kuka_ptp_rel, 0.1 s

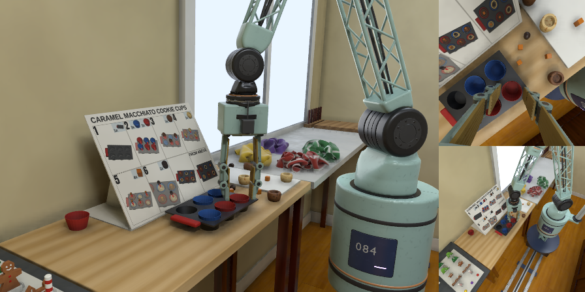R joints 47 19 142 0 19 89, 337 -329 55, 0 0 -100, -69 73 0, 62. Torso joints 13. Base. Camera 1216 133 397, -84 -50 -21, -52 85 2

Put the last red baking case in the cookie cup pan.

PTP_REL {A1 -0.19, A2 -0.80, A3 -0.85, A4 -0.03, A5 1.67, A6 0.23}
GRIP(69.8)
